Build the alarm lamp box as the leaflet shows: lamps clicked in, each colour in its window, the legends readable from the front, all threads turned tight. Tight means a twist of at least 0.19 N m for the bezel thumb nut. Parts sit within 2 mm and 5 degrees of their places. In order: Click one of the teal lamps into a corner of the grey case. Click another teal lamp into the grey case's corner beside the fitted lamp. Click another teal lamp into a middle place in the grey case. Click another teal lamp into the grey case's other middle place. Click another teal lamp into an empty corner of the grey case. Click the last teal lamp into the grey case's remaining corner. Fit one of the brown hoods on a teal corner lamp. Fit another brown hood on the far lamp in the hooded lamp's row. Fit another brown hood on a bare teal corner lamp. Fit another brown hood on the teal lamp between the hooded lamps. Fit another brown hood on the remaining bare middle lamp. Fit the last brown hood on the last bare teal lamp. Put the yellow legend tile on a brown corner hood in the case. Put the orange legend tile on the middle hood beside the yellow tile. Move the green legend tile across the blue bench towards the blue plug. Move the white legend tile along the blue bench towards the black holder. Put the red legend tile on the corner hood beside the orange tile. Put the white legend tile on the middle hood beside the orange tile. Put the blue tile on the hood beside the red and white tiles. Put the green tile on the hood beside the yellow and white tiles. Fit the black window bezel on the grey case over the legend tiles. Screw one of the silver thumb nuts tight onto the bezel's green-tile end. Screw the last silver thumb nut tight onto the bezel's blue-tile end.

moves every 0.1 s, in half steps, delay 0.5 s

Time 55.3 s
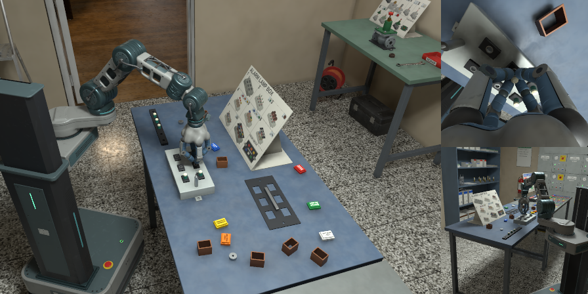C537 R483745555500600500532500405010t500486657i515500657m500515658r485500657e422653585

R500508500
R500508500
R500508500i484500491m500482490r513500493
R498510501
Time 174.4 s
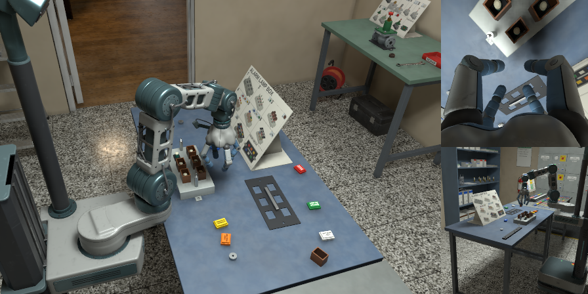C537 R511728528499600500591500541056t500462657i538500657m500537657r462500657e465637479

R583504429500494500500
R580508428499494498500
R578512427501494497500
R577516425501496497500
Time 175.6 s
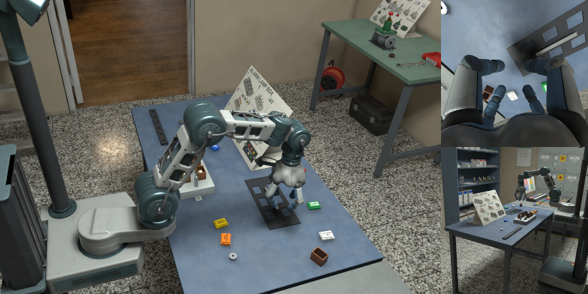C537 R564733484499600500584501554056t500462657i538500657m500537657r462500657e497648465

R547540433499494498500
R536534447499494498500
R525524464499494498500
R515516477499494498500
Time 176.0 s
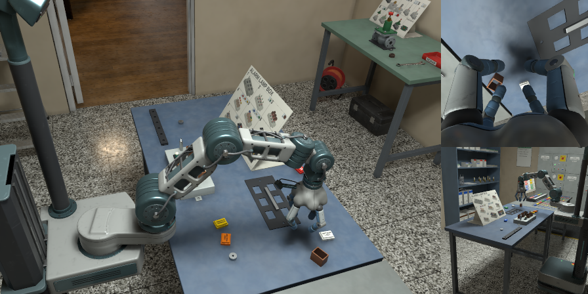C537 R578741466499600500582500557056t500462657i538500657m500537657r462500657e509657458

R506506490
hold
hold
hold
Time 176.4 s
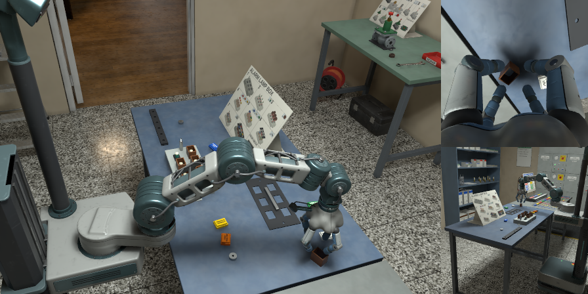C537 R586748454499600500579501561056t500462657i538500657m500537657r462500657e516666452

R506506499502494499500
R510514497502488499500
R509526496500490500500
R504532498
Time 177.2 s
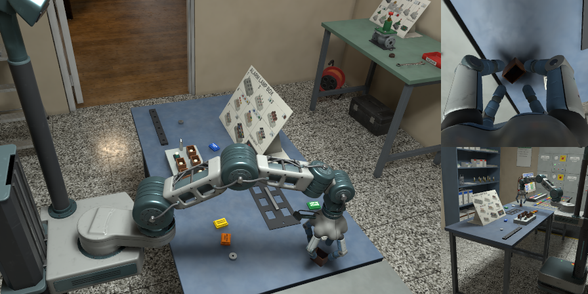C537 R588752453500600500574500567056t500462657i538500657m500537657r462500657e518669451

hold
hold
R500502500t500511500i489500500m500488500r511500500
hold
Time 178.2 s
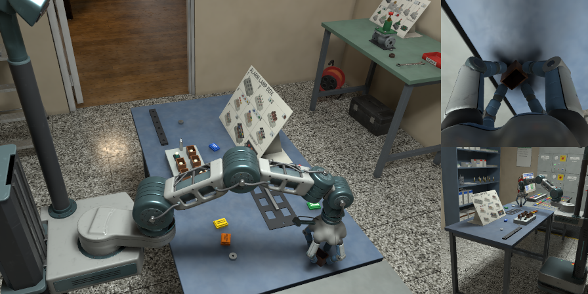C537 R588756453500600500574500567037t500472657i530500658m500528658r470500658e519671451

R500486500
R495474503500502500500
R481454516500504500500
R463438534500506500500
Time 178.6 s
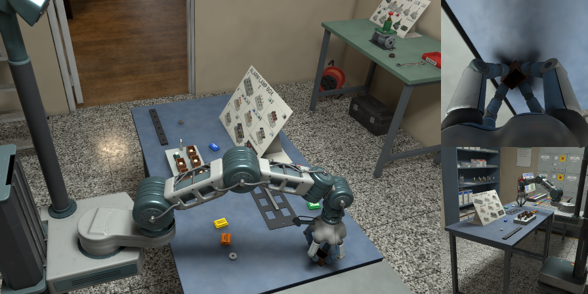C537 R588756453500600500574500567031t500474656i529500657m500524656r470500657e519671451

R444436554500506500500
R430448567501506502500
R423458575501506502500
R419466575501508502500
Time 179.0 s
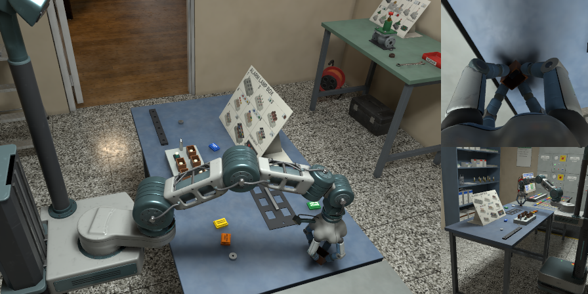C537 R587752453500600500575500566030t500474656i529500657m500523655r470500657e517667451

R418472578501508502500
R418476578499506503500e439462525
R418480578499506503500
R418484578501506502500
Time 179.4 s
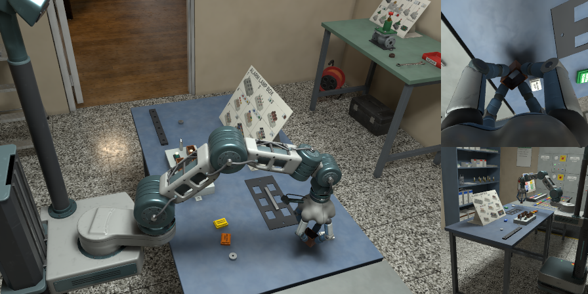C537 R575740465501600500578499563030t500474656i529500657m500523655r470500657e504653457

R417486580501506502500
R416486579499506503500
R418488578499508503500
R418490578501508502500
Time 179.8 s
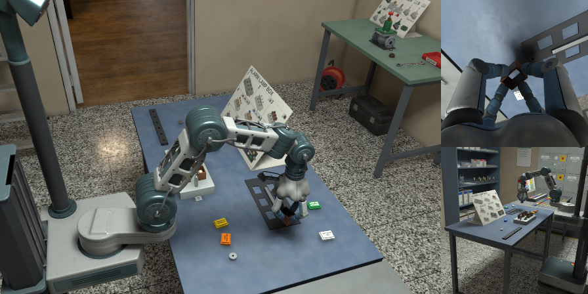C537 R558735481501600500581499559030t500474656i529500657m500523655r470500657e490644463

R416492579501506502500
R418494578501506502500
R418494578500506500500
R418496578500506500500
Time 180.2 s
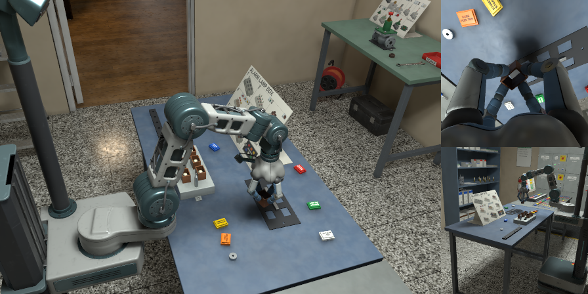C537 R540732497501600500584499554030t500474656i529500657m500523655r470500657e478639468

R416496579501506502500
R416498579501506502500
R418500578501506502500
R418502578501506502500
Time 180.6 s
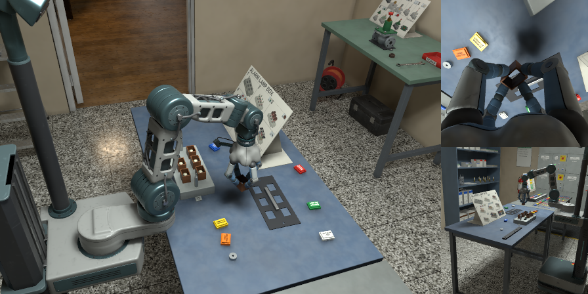C537 R522730513501600500587499550030t500474656i529500657m500523655r470500657e468637473

R418504578500506500500
R418504578500508500500
R418506578501508502500
R418508578501506502500
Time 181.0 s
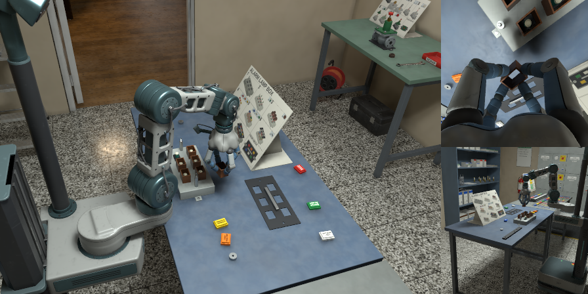C537 R504729530501600500589499546030t500474656i529500657m500523655r470500657e461636479

R418512578500506500500
R420516574500506500500
R432520562500506500500
R451522546503506501500
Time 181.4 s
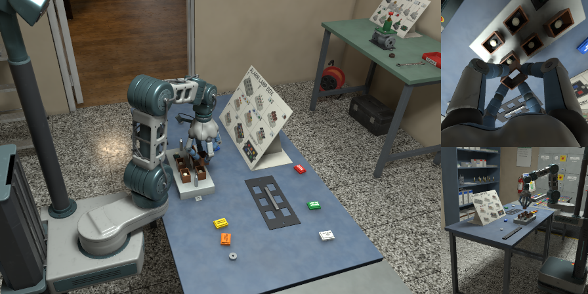C537 R487730546501600500591499541030t500474656i529500657m500523655r470500657e455637488

R469520528503506501500
R485516514501506502500
hold
R501502502m500498499
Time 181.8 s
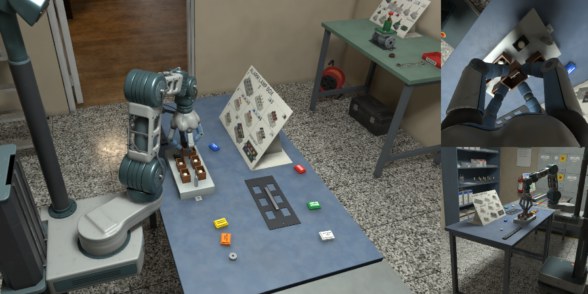C537 R469733562500600499593500536030t500474656i529500657m500523655r470500657e450638501

R502500499502500499500
hold
Rr506499498
R499506498
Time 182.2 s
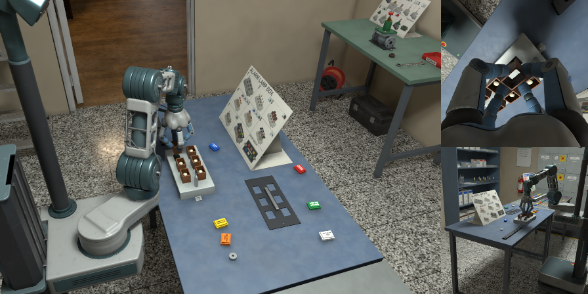C537 R463737567500600500595500532030t500474656i529500657m500523655r470500657e449639505

R499520498i494499498r506499498
R500528500i494499498r506499498
R500530500i494499498r506499498
R500524500500500500500i494499498r506499498
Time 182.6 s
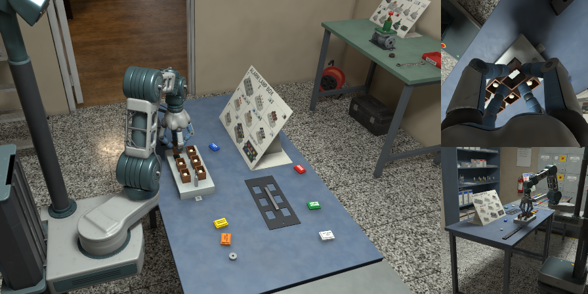C537 R464737568500600501595500532030t500474656i529500657m500523655r470500657e449639505

R499516498i494499498r506499498
R500510500i494499498r506499498
R500508500i494499498r506499498
R500508500i494499498r506499498
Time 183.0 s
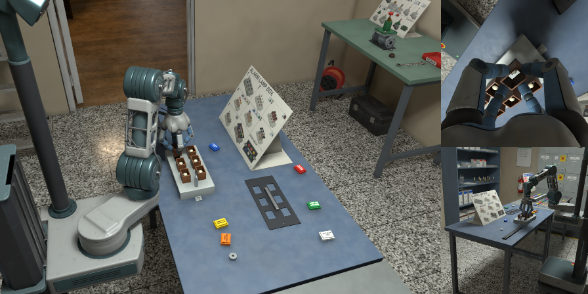C537 R464742567500600500595500532030t500474656i529500657m500523655r470500657e449640507

R500508500i494499498r506499498
R500506500i494499498r506499498
Ri494499498r506499498
Ri494499498r506499498
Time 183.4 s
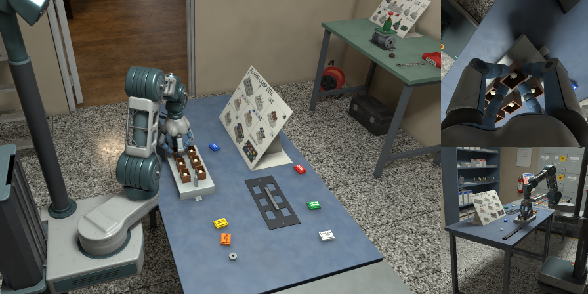C537 R464745567500600500595500532030t500474656i529500657m500523655r470500657e450641508

Ri494499498r506499498
Ri494499498r506499498
Ri495499499r505499499
R500500500t500501500i498500500m500499500r502500500
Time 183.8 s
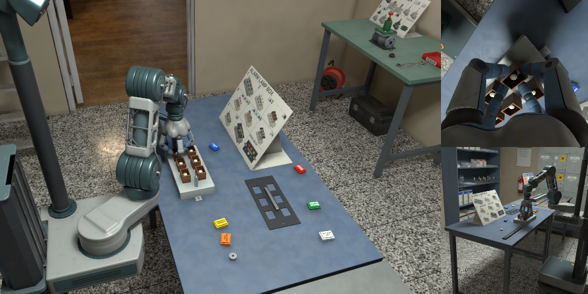C537 R464746567500600500595500532030t500474656i530500657m500523655r470500657e450641509

R500498500t500499500i501500500m500501500r499500500
Rt500497500i503500500m500503500r497500500
R500496500t500494500i505500500m500505500r495500500
R500486500t500492501i507500500m500510502r493500500
R500474500i504500500m500510502r496500500
R500468500t500496501m500508502
R500470500
R500478500m500503501
R500484500t500499500
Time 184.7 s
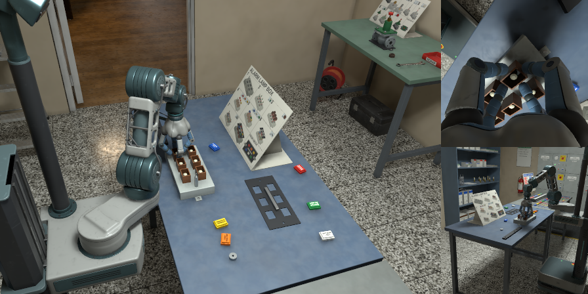C537 R464745567500600500595500532040t500468656i534500658m500528655r465500658e450641508

hold
hold
R500500500
hold
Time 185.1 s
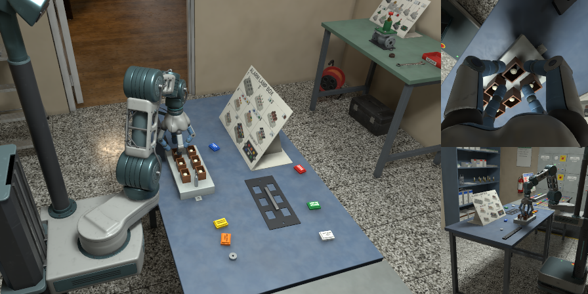C537 R463739567500600501595500532052t500465657i536500658m500535657r463500658e449639505

hold
R513490476500508500500t500495500i505500500m500505500r495500500
R526478452500516500500
R540470427500518500500i505500500
R547470413498518501500t500498500
R552476406498518501500
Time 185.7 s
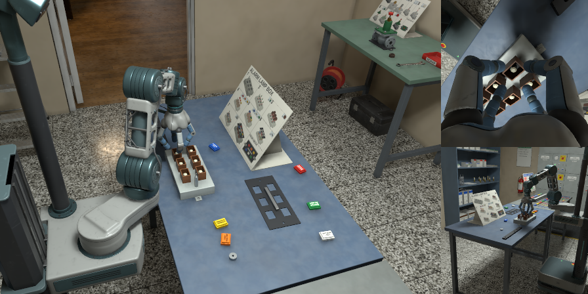C537 R463738567500600500595500532053t500464657i536500658m500536658r463500658e449639505

R554482400500520500500
R554490400500520500500
R552496401498518501500
R552506401498518501500
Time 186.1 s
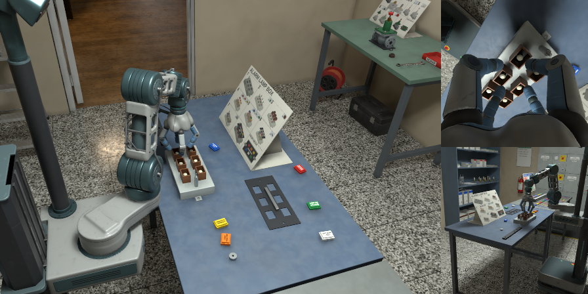C537 R470734556500600501598500522063t500459657i541500658m500541658r459500658e450637492

R553514403497520499500
R553522403497520499500
R552530406498518501500e512500461
R550540407500518500500
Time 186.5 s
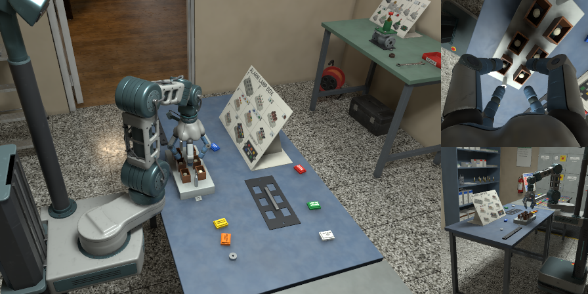C537 R481730536500600501600500508064t500458657i542500658m500541658r458500658e450636475

R548546410500518500500
R546554416499520498500
R544560421499520498500
R537556433500520500500
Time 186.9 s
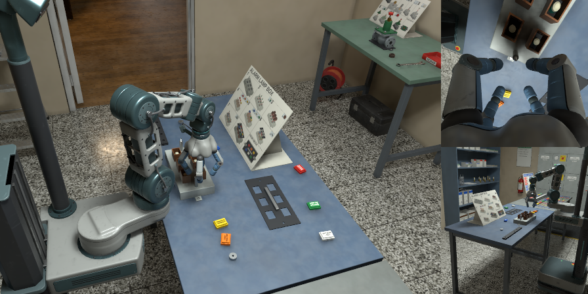C537 R492734515500600500600500494064t500458657i542500658m500541658r458500658e451636466

R527546449500518500500
R516532468499518498500
R510520480499518498500
R505510491499512498500
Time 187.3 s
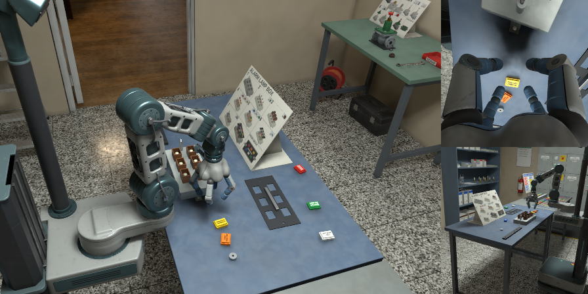C537 R503745497500600500598500480064t500458657i542500658m500541658r458500658e457636463

hold
hold
hold
hold
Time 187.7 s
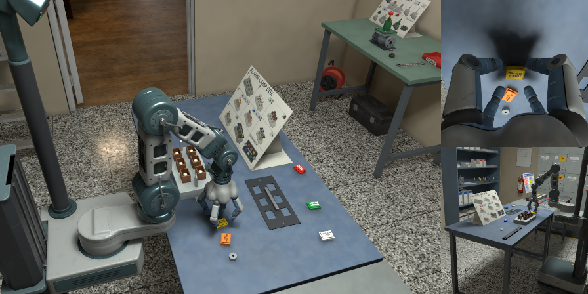C537 R508753487500600500595500467064t500458657i542500658m500541658r458500658e464636464

R503512501e517502498
R503522501e530504503
R503526501501502502500e531504505
R501522502e525504506
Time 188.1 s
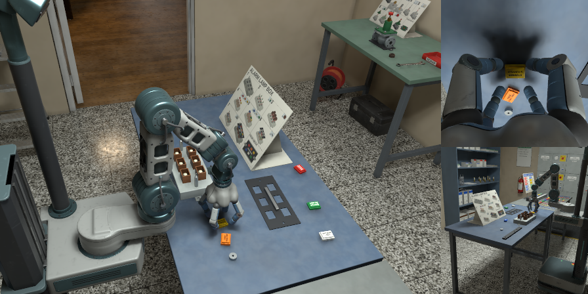C537 R508754487500600500593500464064t500458657i542500658m500541658r458500658e464636464

R500518500500500500500e518504505
R500512500e512502503
hold
R500502500
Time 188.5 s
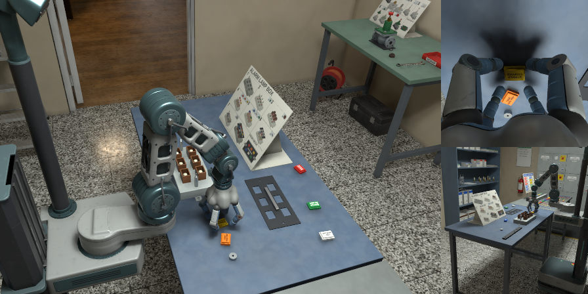C537 R509758487500600500593500464064t500458657i542500658m500541658r458500658e469637465

hold
hold
hold
Rt500511500i489500500m500489500r511500500
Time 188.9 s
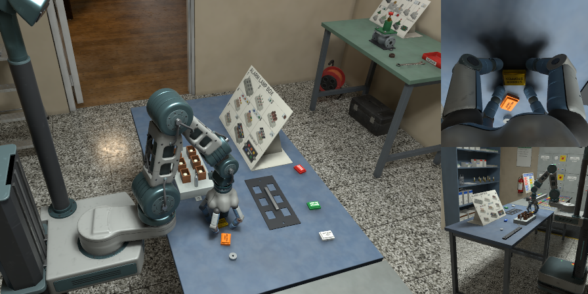C537 R509761487500600500593500464064t500458657i542500658m500541658r458500658e472637466

R500502500t500503500i495500499m500495499r505500499
Rt500503500i496500500m500496500r504500500
Rt500502500i498500500m500498500r502500500
Rt500505499i494500499m500494499r506500499
Rt500504500i496500500m500495500r504500500
Rt500501499i498500499m500497499r502500499
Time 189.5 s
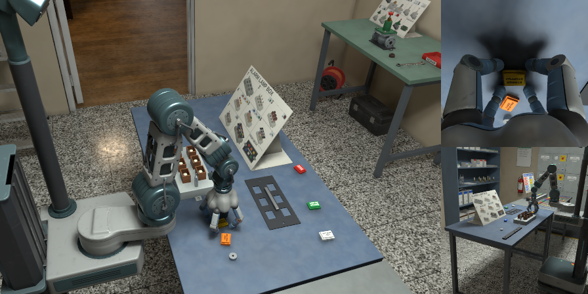C537 R509761487500600500593500464052t500465658i536500658m500535658r464500658e472637466

Rt500503499i494500498m500494498r506500498
R500496500
R500490500m500495498
R503480505
R505468515500498500500
R509448533500488500500
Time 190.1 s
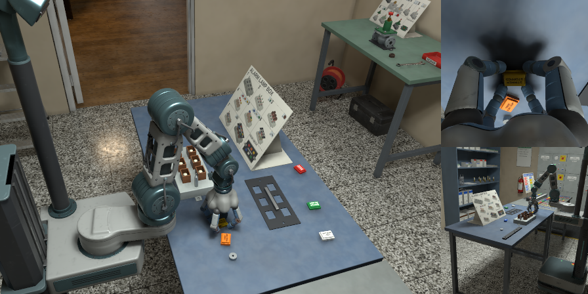C537 R509761487500600500593500464048t500466657i534500657m500533658r466500657e473637466

R514434551500474500500
R513428563500454500500
R510430571500434500500
R503434579500424500500
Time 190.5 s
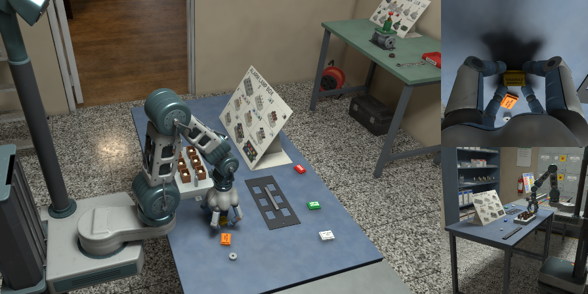C537 R509757488500600500593500464048t500466657i534500657m500533657r467500657e469637465

R494442583500422500500
R483456588498422501500
R473470591500422500500
R460488591501422502500
